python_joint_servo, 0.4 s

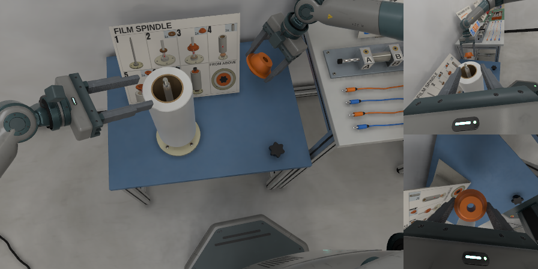R joints 90 31 -107 81 -69 58 -72, 687 -109 208, -2 38 -92, -92 -38 -13, 93. L joints 78 80 -73 120 131 -43 -51, 534 248 449, 30 -84 -45, -95 -31 -5, 60. Torso joints 656. Camera 180 165 1096, 33 -5 -94, -19 -98 -1
right.servo_j([1.575, 0.539, -1.865, 1.407, -1.199, 1.014, -1.263])
right.gripper.move(0.093)
left.servo_j([1.358, 1.393, -1.279, 2.101, 2.294, -0.756, -0.884])
left.gripper.move(0.060)
torso.move(0.656)

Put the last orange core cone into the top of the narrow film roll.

right.servo_j([1.535, 0.650, -1.663, 1.555, -0.963, 0.988, -1.330])
right.gripper.move(0.087)
left.servo_j([1.365, 1.282, -1.247, 2.142, 2.440, -0.566, -0.974])
